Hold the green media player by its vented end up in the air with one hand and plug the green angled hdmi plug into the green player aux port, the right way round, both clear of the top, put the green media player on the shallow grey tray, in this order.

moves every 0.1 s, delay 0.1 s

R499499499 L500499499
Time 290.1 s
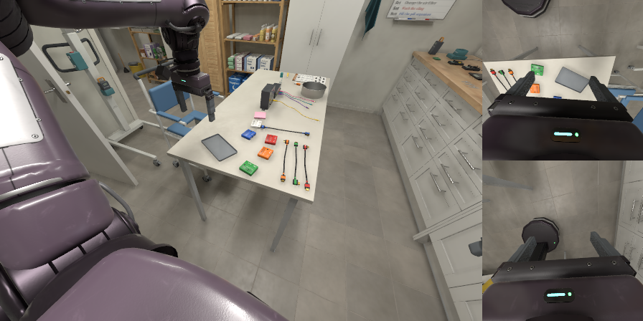C545 R620583266500600500586500449110e600498194 L460568372500600500414500551110e423496306

R500500497501500501500 L499498497501503500500
R502500495501501504495 L498496495502507500500e501493492
R505501491503503508500 L497492491504514500500e497490485
R508502487505504513495 L496488487506523500495
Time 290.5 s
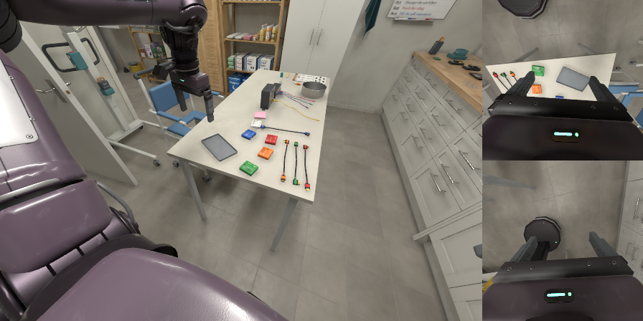C545 R620583265496600501585504448105e601499192 L459567371500600502418499557110e422495303

R510502483507505517500 L494487483508531500500
R512502481509506519495e507515483 L491487481510536500493
R512502480511505520500e505515482 L488489480511537500500
R512501481513505520494e508520482 L486493480512537499500
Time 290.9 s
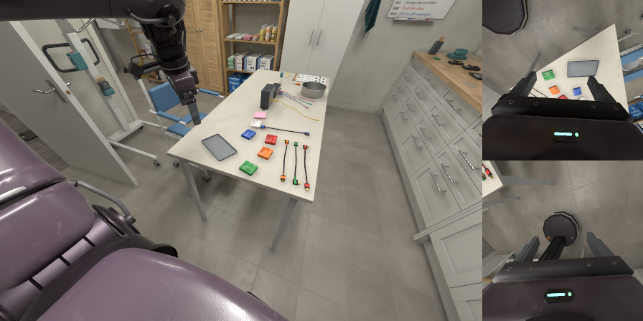C545 R625584258470594514576533444095e604506184 L456562364504599515455489589103e412494293

R512502484515505519500 L487497481513535498500
R512503485516504517495 L489500483513533497496
R511503486517504515500 L492502486515531495500e463536473
R511503488518504514495 L496504490516529494497
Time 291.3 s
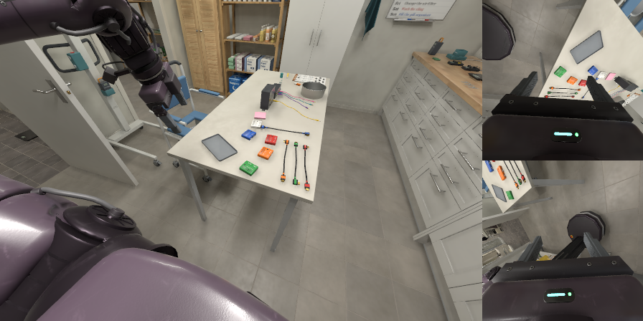C545 R631586252447576537559565451084e608516176 L452561356520594529504470595099e393504279

R511504489519504512500 L501504492517526493500
R511506491520504511495 L506504496518524491500
R510507495522504510500 L510504500519521490500
R510509498523504508495 L513504504519519490496
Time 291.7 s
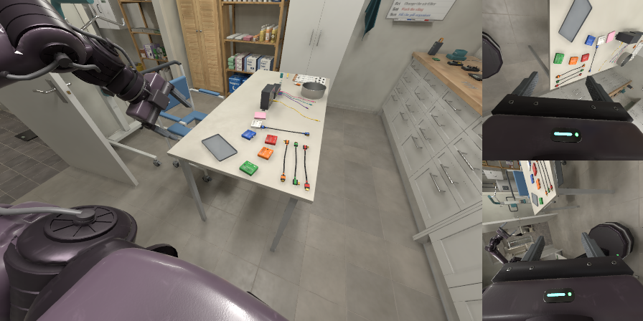C545 R637588248438550560542586472074e611529170 L454563354544580540534444575096e381523267

R509510505524503506500 L518505509520518490500
R506512513525502505495 L523508514521517489500
R502513524525502503500 L529513518520516491500
R499512534525501501495 L533519521518515494496
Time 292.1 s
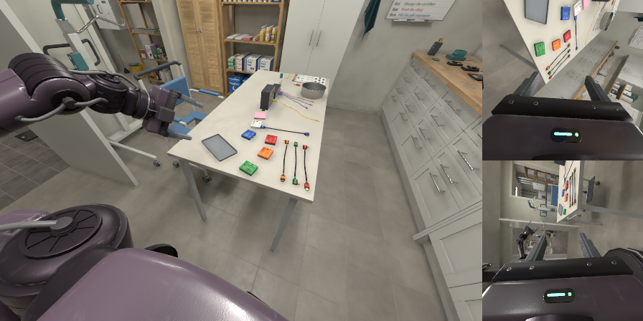C545 R640593252437518576533594505064e614547169 L463566359567558546540419543092e377534261

R495510542523499499500 L536526521516513498500
R489507547520497496494 L537532518513512502500
R485503550516495494500 L537537514510513507500
R481501551513495493495 L537541511508513511500
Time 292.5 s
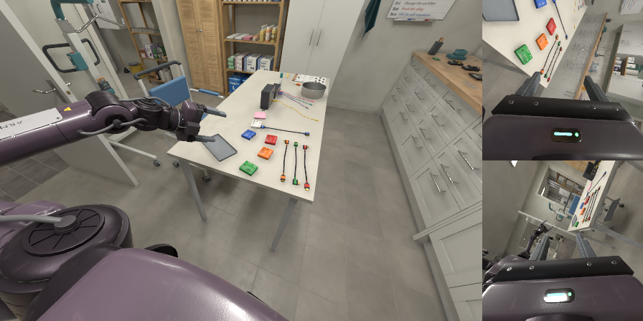C545 R637598271435494576534586537053e615565177 L480579367577548543546413515088e377538276

R478499551510494492500 L535544508508513514500
R475498550508493491500 L533547504508514518500
R473496548506493490500 L529546502508515521500
R471498547505493489497 L525546500508516522500
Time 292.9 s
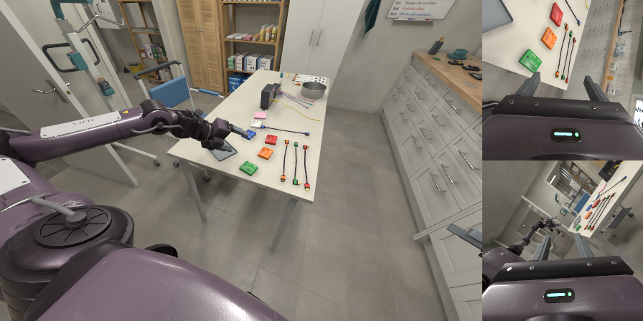C545 R627597293426491567539575553048e618570190 L495599371572561533567426493088e385547298

R468498545504492488500 L518544499508516524500
R465499544503491487500 L512541500509517525500
R464501542503490485500 L506535502510517526500
R463504540503490484500 L501531504510517526500e537509528
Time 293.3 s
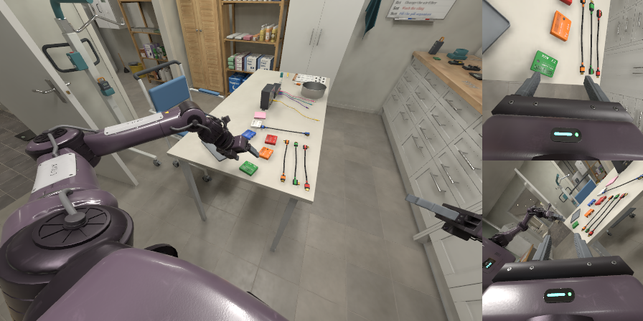C545 R612598313417502556544564563045e620567206 L503618371553581526583457465088e399559315

R461506538502490483500 L497524505509515524500e534506523
R459509537501490482500 L495518506508513522500e531504519
R458513535501490481500 L495512505507510517500
R457517533501489480500 L496506504505507510500
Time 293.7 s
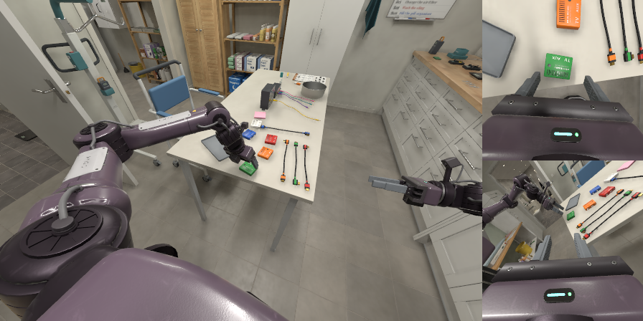C546 R595601331412523542548549573045e618559226 L502628374528592528581492442088e413562325

R458521531501488478500 L497503501502503505500
R459523529501488477500
R460526526502488477500
R462528524503488477500 L500499498500500500500
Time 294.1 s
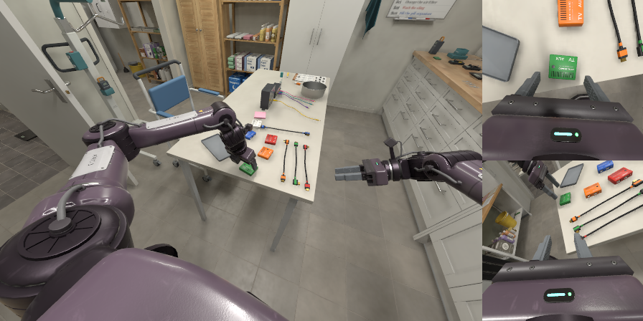C546 R577611344418551526547532583045e608551246 L501629375523593530579500439088e417562326

R463529522503487477500
R463530521504486477500
R465528518505487478500 L500499499
R469524515505488481500
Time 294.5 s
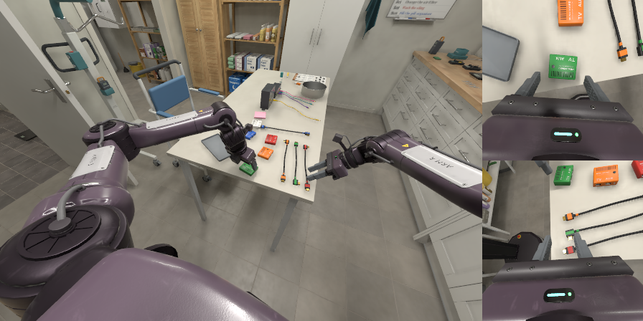C546 R561625355436576515536512593045e591547264 L501629374523593529579500439088e417562326

R476517511505490485500
R484511506504493490500
R492505502502497495500
R498502499
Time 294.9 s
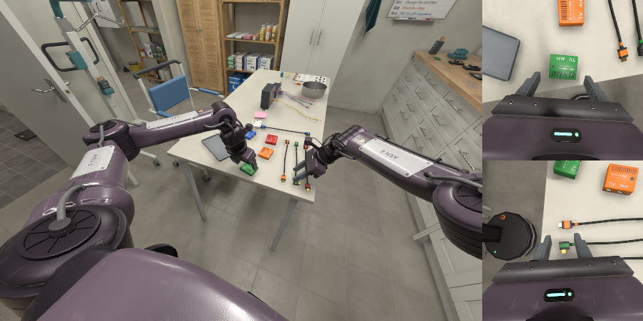C546 R552632360451586512524500597045e577547272 L501629374523593529579500439088e417562326

hold
R500499497500500500500
hold
hold
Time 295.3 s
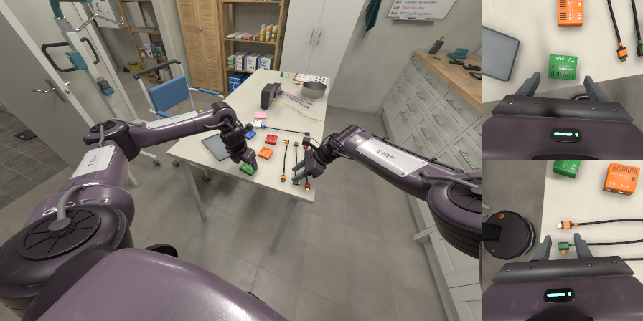C546 R551632360451587512524500597045e575547272 L501629374523593529579500439088e417562326

hold
R500499496 L500499497
R500498495
hold
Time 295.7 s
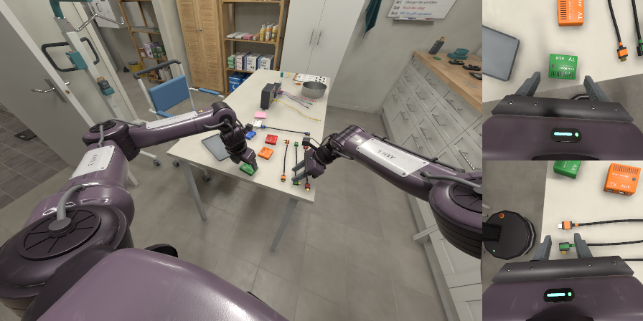C546 R551632360451587512524500597045e576547272 L501629374523593529579500439088e417562326

hold
hold
R500501498 L501500499
R500502498 L501501499
R500504499 L501504499
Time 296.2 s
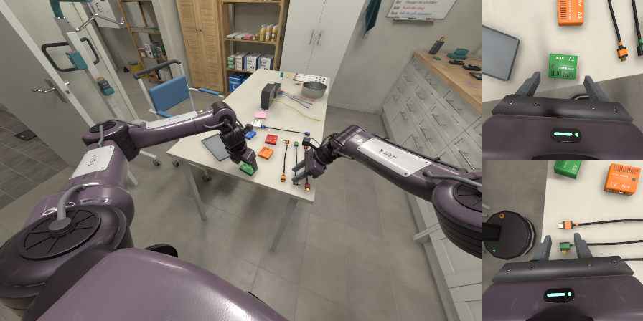C546 R551632360451587512524500597045e576547272 L501630374523593529579500439088e417562326

R500506499 L501507499
R499509499 L500512499
R499512498 L500515499
R500516498 L500518499
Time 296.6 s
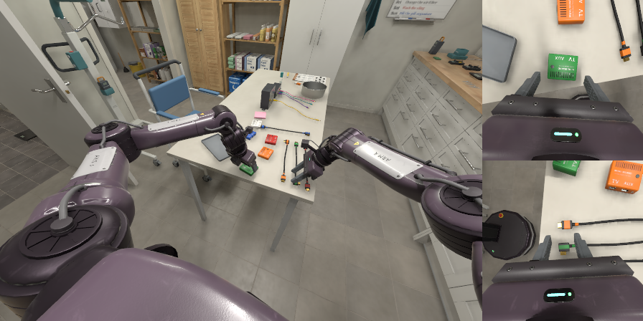C546 R551635360451587512524500597045e574550273 L502633374523593529579500439088e417563326

R500517498 L501519499
R500513497 L500516499
R500507497 L500509499
L500503498
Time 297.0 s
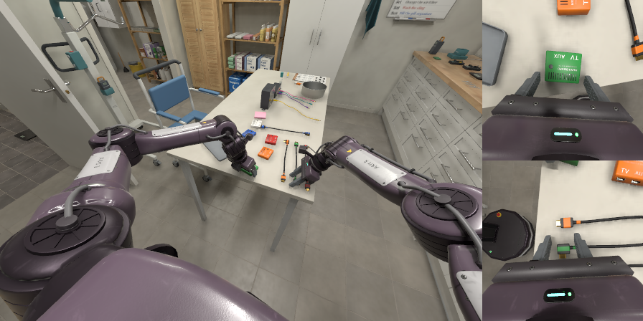C546 R551642360451587512523500597045e572555273 L502641374523593529579500439088e418566326

R500500497 L500500498
hold
hold
R501499497 L500499499500500500460
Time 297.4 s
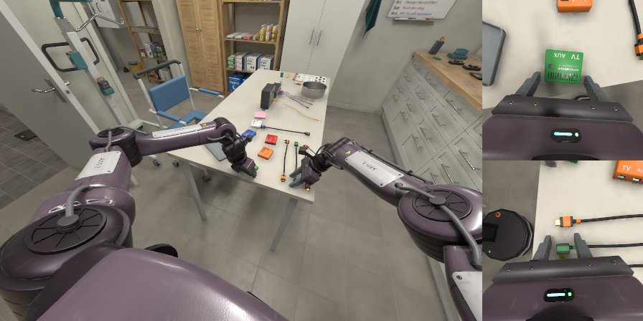C546 R551643360451587512524500597045e572556274 L502643374523593529579500439088e418566326

R503499496500500500460 L500499499500500500460
R503499496500500500460 L500499498500500500460
R502499497500500500460 L501498498
hold
L500499499501500500460
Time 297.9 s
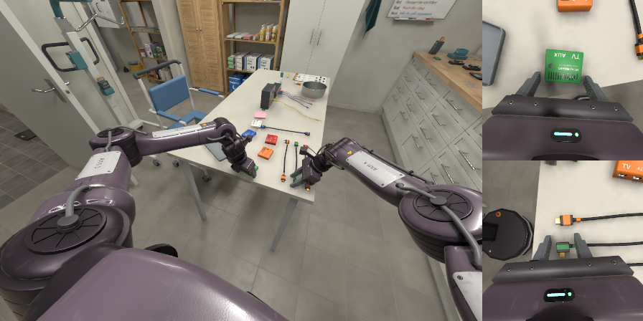C546 R552643360451586512523500597045e572556273 L502643374523593529579500439080e418566326

R500499497500500500469 L500499499500500500490
L500499499500500500490
L500499499500500500490
hold
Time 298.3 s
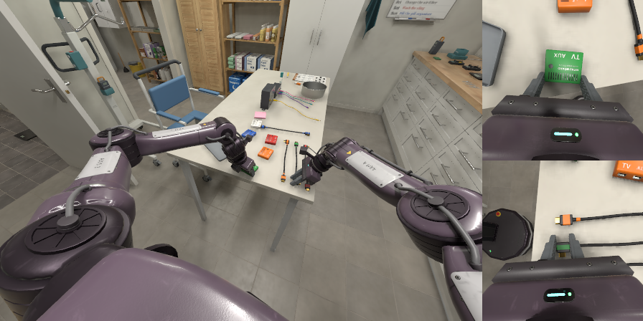C546 R552643360451587511523500597025e572556274 L502642375523593529579500439069e418566326

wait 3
R499495497 L500496498
R499491497 L500491498
R500483497 L501483499
R501476496 L501476499
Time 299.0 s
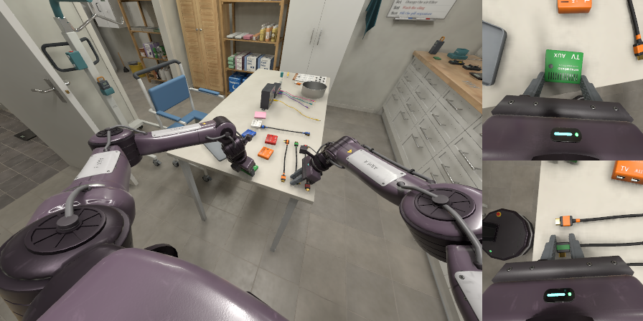C546 R552642360451587511523500597025e572555273 L502641374523593529579500439069e417566325

R501469497 L500472498
R500466497 L500471498
R500468497 L500476499
R500474497 L501482499
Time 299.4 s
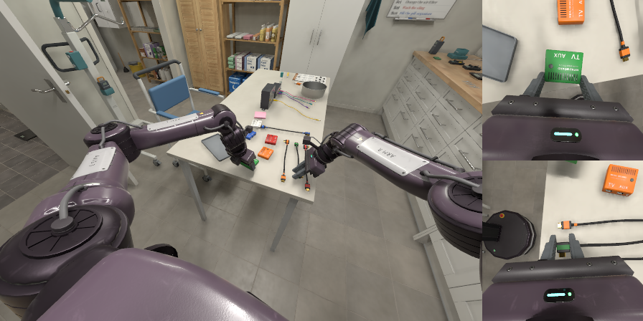C546 R552629360451587512524500597025e576546272 L501630374523593529579500439069e417562326

R500482498 L501489499
R500489498
R500494497
hold
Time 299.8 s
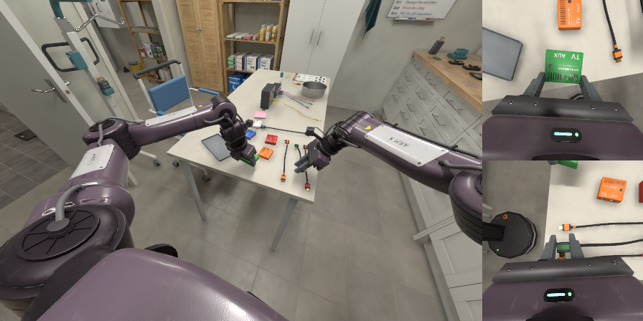C546 R552621360451587511523500597025e576541271 L502625375523593529579500439069e417561327

L500498498
hold
hold
hold
R500493498 L501495498501500499500
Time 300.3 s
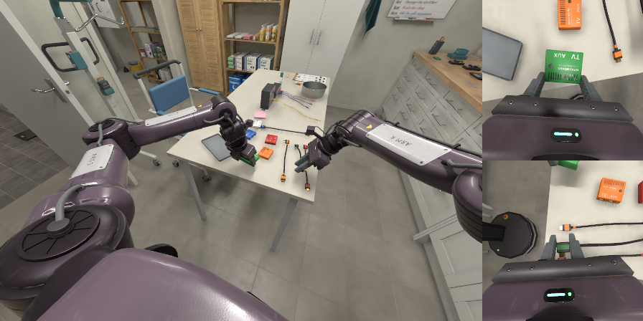C546 R552621360451587511523500597025e577540271 L502625374523593529579500439069e417561327

R500486499 L502491498501501498500
R500475499501501501500 L503485497500502494500
R499466500501503503500e503486496 L505480497500502489500
R499460503501506507500e507488495 L507477496500503484500
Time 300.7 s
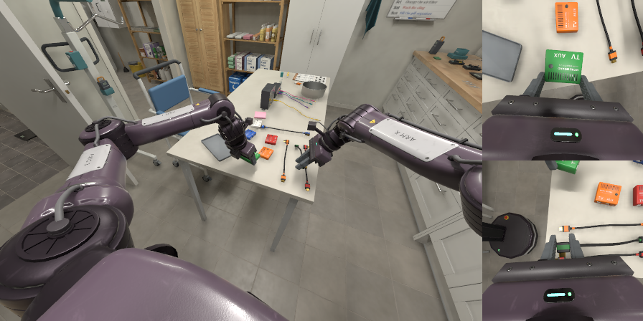C546 R551615360451586512524500597025e577537270 L502622374528592529578496438069e415560325

R498460505502509511500 L509476495500504481500
R498461508503512515500 L511476494499504480500
R498462510503513518500 L513478493499504480500
R497465511502513520500 L514479493500504479500
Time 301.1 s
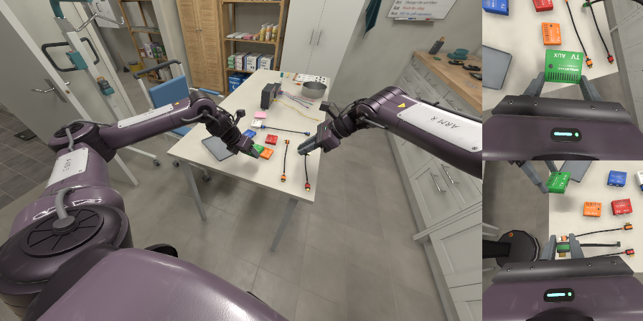C546 R551597364440577522537502593025e584532266 L506612373552581527571476434069e405559319

R497466511502513521500 L513479493500504479500
R497467511502513521500 L513480493499505480500
R497469511501512521500 L514481492499505480500
R497471512501510521500 L514481491499504480500
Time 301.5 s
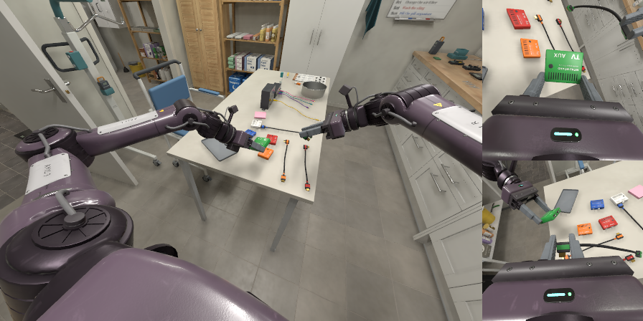C546 R549582370426556537552514584025e593538262 L512603370576561522556455430069e397557312

R497473512501509522500 L514481491498505480500
R497475511500509523500 L515482492498505480500
R497477511500508523500 L515483492499505479500
R497478510500507523500 L515483491499505479500
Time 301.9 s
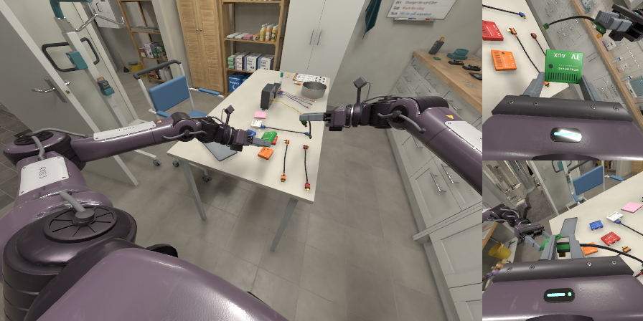C546 R548571376418529549557533576025e596549260 L519595367592536514535440428069e394558310

R496480509500506524500 L514483492499505480500
R496483507500505524500 L514484493498506481500
R497486506500504524500 L514484493498506481500
R496488504500503524500 L514484494499506480500e517522510
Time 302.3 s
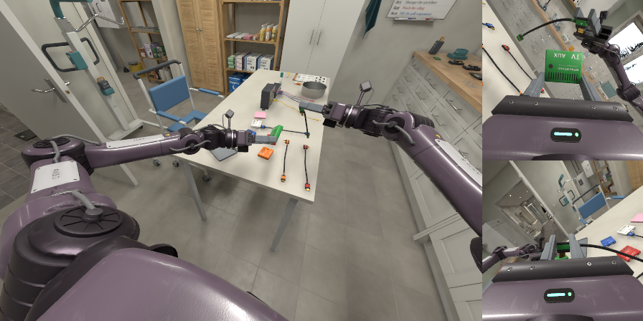C546 R546562381417500556548553570025e594561260 L525588364600507505508431428069e397563311

R496490502501502523500 L513484494499506481500e520523510
R495494499501501520500 L513484495499505484500e520522509
R495499497501501515500 L513486497499503488500
R493502495501500509500 L513487498499502492500
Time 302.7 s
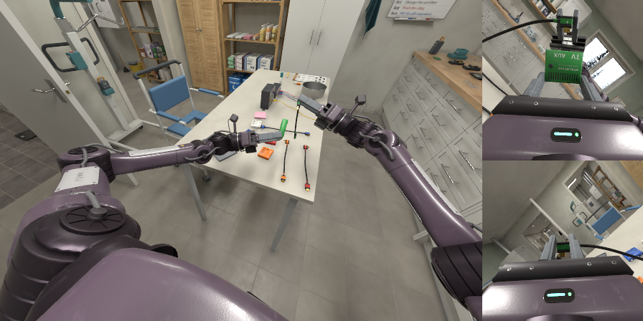C546 R544559383424473559530566569025e589575260 L531582362598479497483431430069e404572315

R494504493500500505500 L511489499500501496500
R495504493 L508492499
R497504495 L505495500500500500500
hold
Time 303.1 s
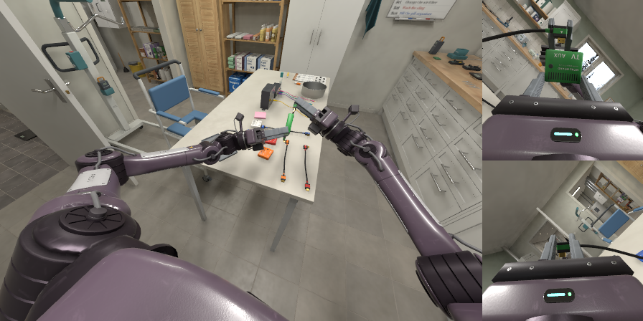C546 R542561381427466559524569569025e587581258 L535578363596472495476432430069e408576317

hold
hold
hold
hold
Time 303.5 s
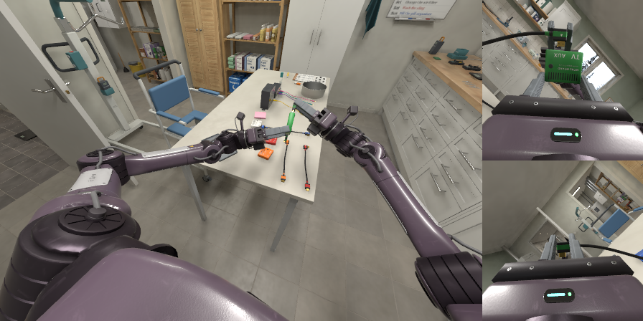C546 R541561381427466559524569569025e587581258 L536577363596472495476432431069e409576317

R500499497501500500500
R499501496501501501500
R499502496501501501500
R499502495
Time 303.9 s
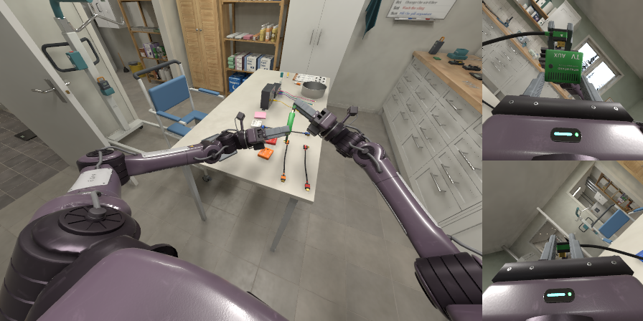C546 R541562381427465559524568569025e587582258 L536577363596472495476432431069e409576317

R499502495501500501500
R499503494
R499503494
R499503495
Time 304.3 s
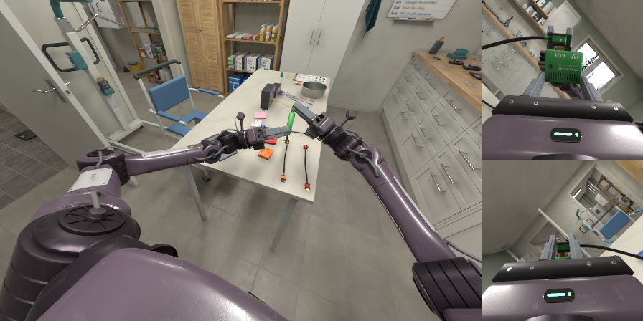C546 R541563380428464559523568570025e587584257 L536577363596472495476432431069e409576317

R499503495
R499503495
hold
hold
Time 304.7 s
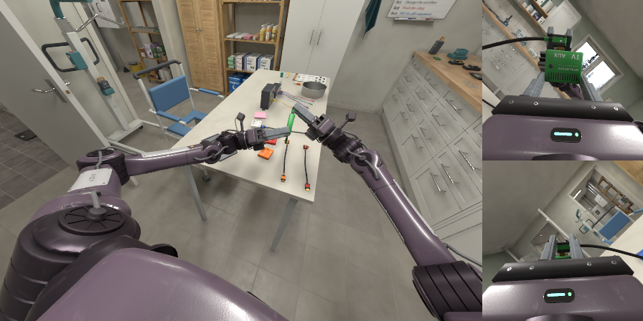C546 R541564379429463560524568570025e587585256 L536578363596472494476432431069e409576317

hold
R498501496
hold
R498502495
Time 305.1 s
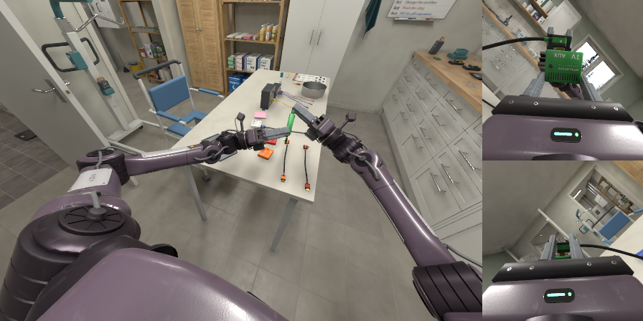C546 R541564379429463560524568570025e587586256 L536578363596472494476432431069e409576317

R498504494
R497506492
R497507491
R496507491
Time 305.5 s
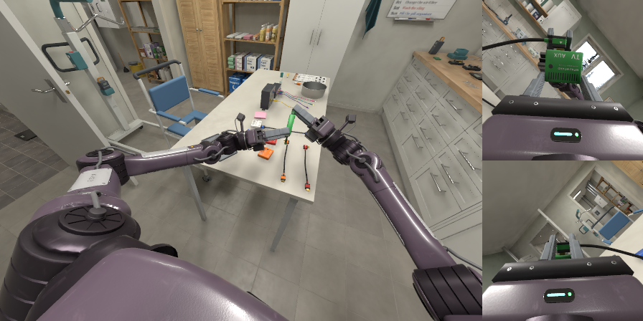C546 R541565378429463560524568570025e587587255 L536578362596473494476432431069e409576317

R495508490
R495508491
R496507492
R497504494
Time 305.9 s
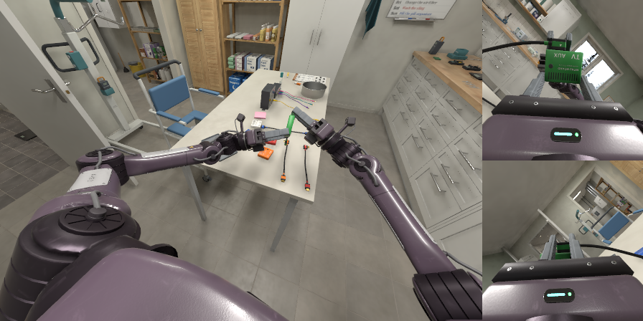C546 R540566377430463561524567570025e588588253 L535579362596473493476432431069e409576317

R497502496
R498499499
R499496501
R500494502
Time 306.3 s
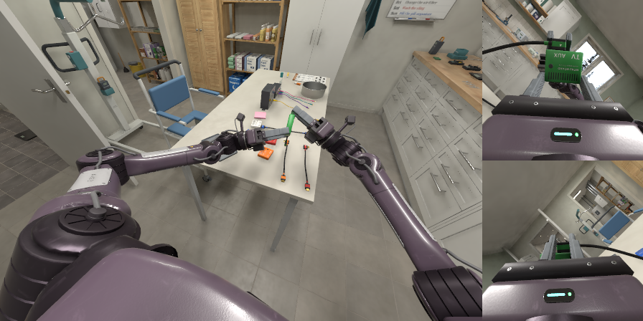C546 R540566378429463560524568570025e587587254 L536578363596472494476432431069e409576317

R501494502
hold
hold
R501499497
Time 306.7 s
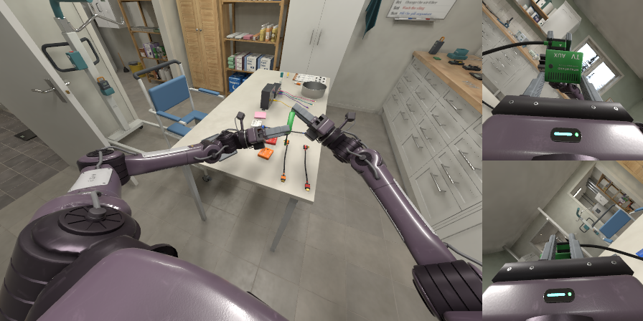C546 R540565379428464559523568570025e587585256 L536577363596472495476432431069e409576317

R501500497
hold
R500499498
hold
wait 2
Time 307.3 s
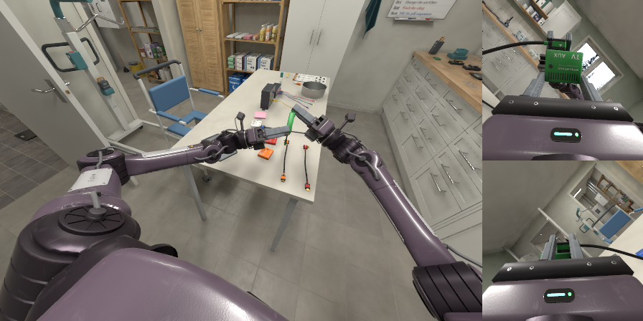C546 R540565378428464559523568570025e587586256 L536577363596472495476432431069e409576317

hold
hold
R501498498
hold
hold
R501499498500500500520
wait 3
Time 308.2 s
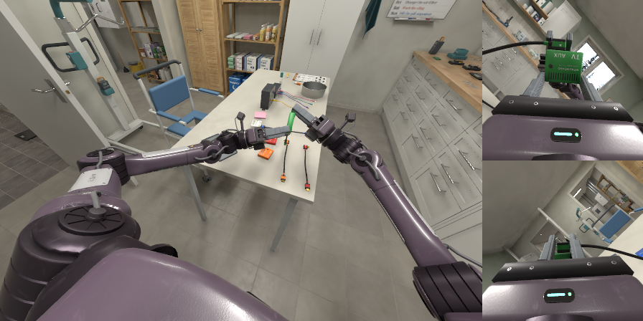C546 R541565378428464559523568570035e587586256 L536577363596472495476432431069e409576317

hold
hold
R501499498
R504498496
R509497492
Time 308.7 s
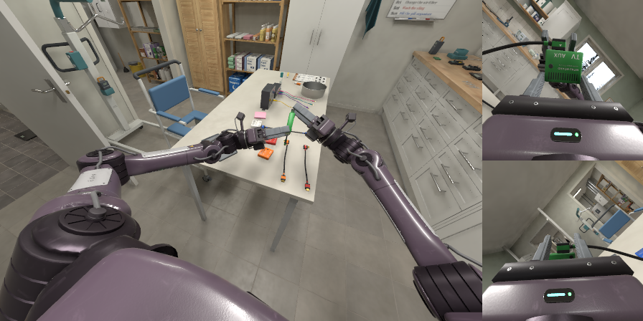C546 R541565378428464559523568570045e587585256 L536577363596472495476432431069e409576317

R517497486e513499490
R522497479 L500499499
R521497472 L495499502501499502500
R517498468 L488499506502498505500
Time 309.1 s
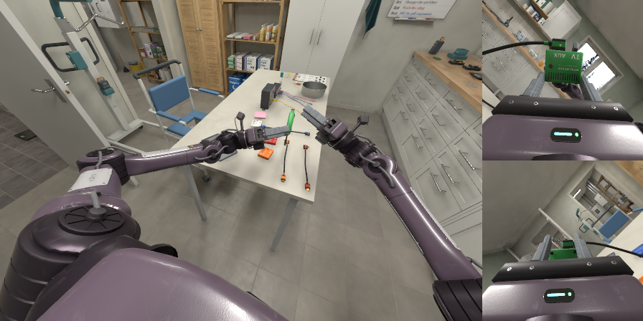C546 R548564372428464560524568569045e593586250 L535577363596472495477432431069e409576317

R511499470 L479499513503497510500
R507498475 L470500519504497515500
R504499484 L464501524505496518500
R502499491 L461501526506496520500
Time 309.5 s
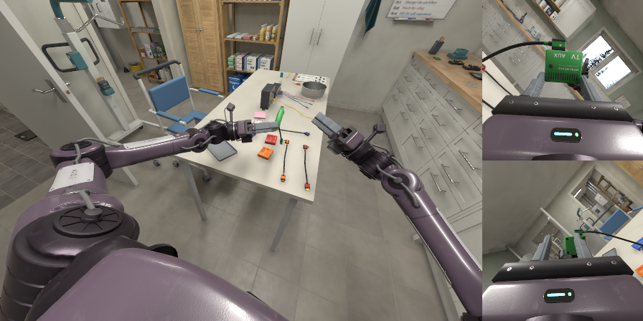C545 R553563361428464560524568569045e599590239 L525578371599490499492432427069e402568315

L461501527506496521500
L462500527506496522500
L464501525506497522500
L465501523506497522500
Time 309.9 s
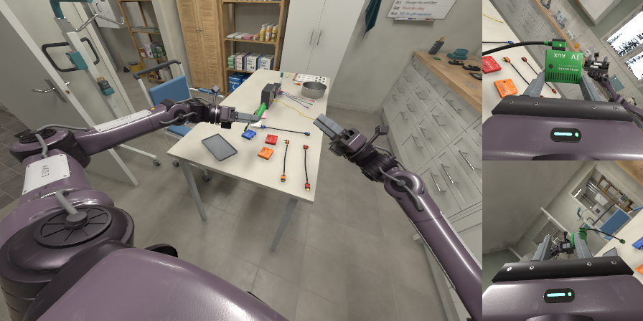C546 R553564360428464559523568569045e600591237 L507579383597522506518441421069e396557312

L466502522506497522500
L468503521506498522500
L469504519505499522500
L471505518504499522500
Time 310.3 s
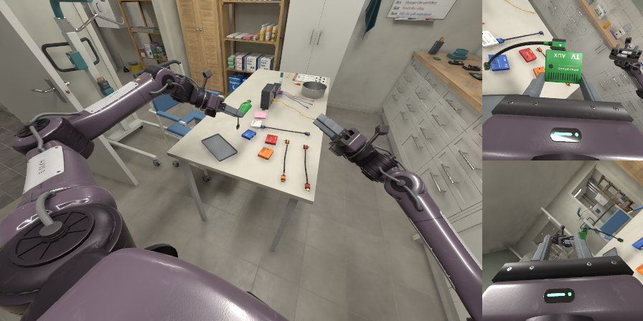C546 R553564360428464559523568570045e600591237 L492580394585551512538457418069e399553315

L473506517504499522500
L474507516504500523500e525483519
L475509514504500523500e524479515
L476511514504500523500e523476512
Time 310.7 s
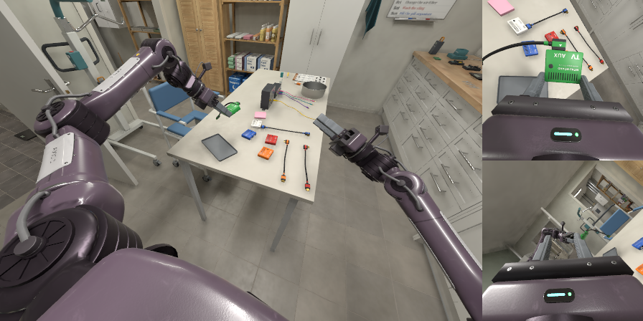C546 R553564360428464559523568570045e600591237 L479583402563576516550476416069e407547321

L476514514504500522500e525478512
L476519513503500519500e521483509
L477529512502500515500e516489506
L480536511502500510500e511496505
